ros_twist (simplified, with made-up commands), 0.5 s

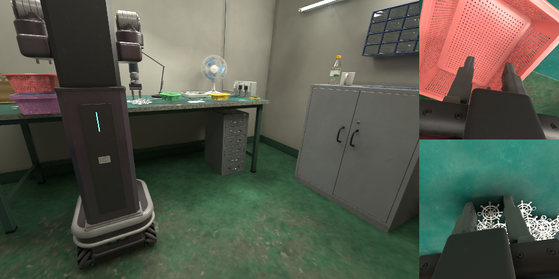R 602 -252 762, 0 0 -100, -14 -99 0, 42. L 326 244 1014, -1 0 -100, 20 -98 0, 42. Base. Camera -1108 -65 963, 84 -43 -32, -45 -89 2

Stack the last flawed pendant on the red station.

right_twist: {linear: {x: 0.000, y: 0.001, z: 0.001}, angular: {x: 0.00, y: 0.00, z: 0.00}}
right_gripper: {position: 0.033}
left_twist: {linear: {x: 0.000, y: 0.000, z: 0.000}, angular: {x: 0.00, y: 0.00, z: 0.00}}
left_gripper: {position: 0.042}
cmd_vel: {linear: {x: 0.000, y: 0.000}, angular: {z: 0.000}}
